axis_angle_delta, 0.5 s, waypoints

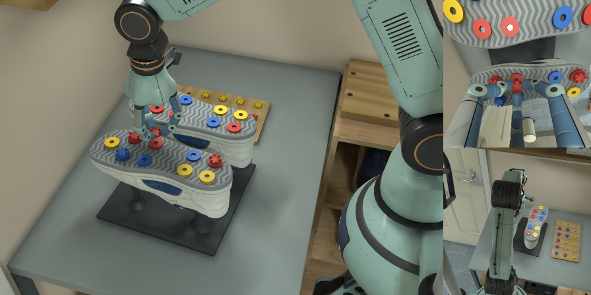R 483 51 233, 0 -1 -100, -78 63 -1, 18, tips 0 -17 146, 15 9 146, -14 8 146. Base. Camera 144 714 895, 21 -69 -70, -95 -30 1

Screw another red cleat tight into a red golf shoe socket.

position: 0.2 -0.1 -2.0; rotation: 0.01 0.03 -1.00 4.8; gripper: 0.2; thumb: 0.0 0.5 -0.2; index: -0.6 -0.3 -0.2; middle: 0.6 -0.4 -0.3
base: 0.0 0.0 0.0
